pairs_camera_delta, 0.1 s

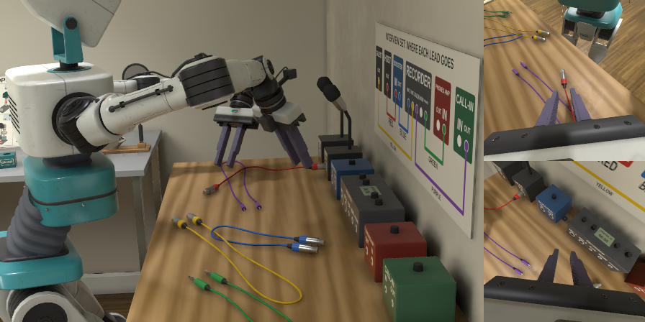R 143 -1 1614, 43 76 50, 57 20 -80, 30. L -50 4 1930, -26 93 -27, -86 -10 49, 30. Base. Camera 598, -4 -96 -27

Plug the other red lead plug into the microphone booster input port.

R: position x=+0 y=+0 z=+0 | L: position x=+0 y=+0 z=+0 rotation rx=+0.6 ry=+0.5 rz=-0.1 | base forward=+0 left=+0 turn_left=+0.0
